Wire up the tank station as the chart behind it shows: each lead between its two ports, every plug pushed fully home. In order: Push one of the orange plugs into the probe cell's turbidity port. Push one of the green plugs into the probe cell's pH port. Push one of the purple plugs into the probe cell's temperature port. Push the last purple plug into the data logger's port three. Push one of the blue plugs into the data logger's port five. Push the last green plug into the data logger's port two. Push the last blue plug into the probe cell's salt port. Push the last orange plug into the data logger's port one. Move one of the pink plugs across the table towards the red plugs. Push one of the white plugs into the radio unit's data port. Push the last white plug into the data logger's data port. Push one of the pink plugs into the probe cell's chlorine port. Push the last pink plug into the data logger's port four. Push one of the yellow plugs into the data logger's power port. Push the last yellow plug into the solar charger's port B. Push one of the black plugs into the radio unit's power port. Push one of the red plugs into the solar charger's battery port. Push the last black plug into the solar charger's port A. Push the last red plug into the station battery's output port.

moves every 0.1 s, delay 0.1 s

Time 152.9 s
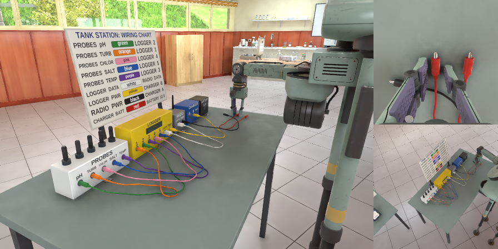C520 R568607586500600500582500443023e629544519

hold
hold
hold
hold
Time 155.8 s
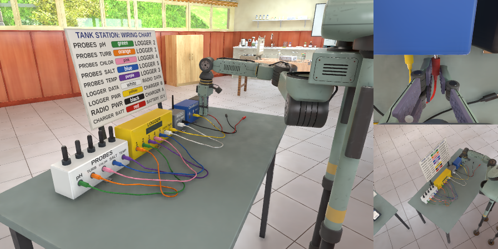C520 R521599566496600502546500589011e605545526

R498500502500499499500
R495500503
R494500503500499500500
R495500503
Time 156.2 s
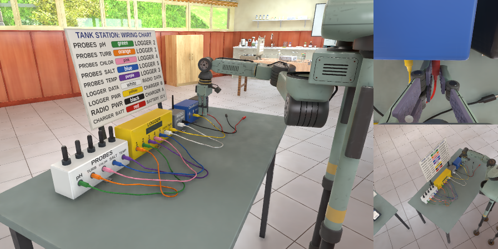C520 R520599567497600502545500589011e603545526

R494500503
R493500503
R491500505
R489501506
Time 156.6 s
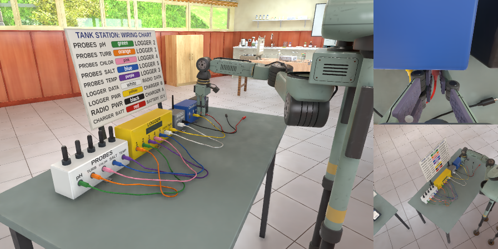C520 R518598568497600501544500590011e600545526

R490501506
hold
hold
R498501502e504497499
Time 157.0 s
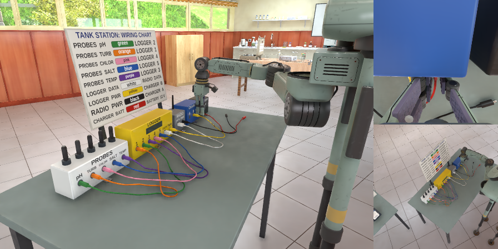C520 R517598568498600501544500590011e598545527

R501501500e507497499
Re505498499
R501500500
hold
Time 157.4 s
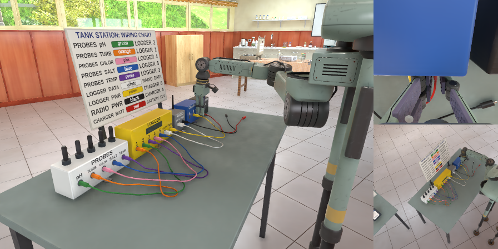C520 R517599568496600502544500590011e599544526

hold
R501500500500500500513
hold
hold
hold
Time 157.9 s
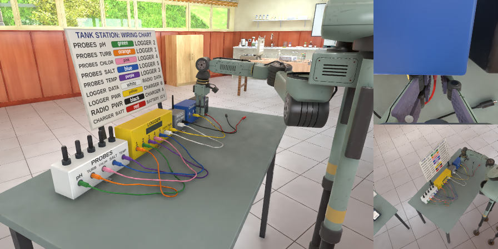C520 R517599568496600502544500590019e600544526

hold
hold
R501498499
R503494498500500499500
R508487497500502499500
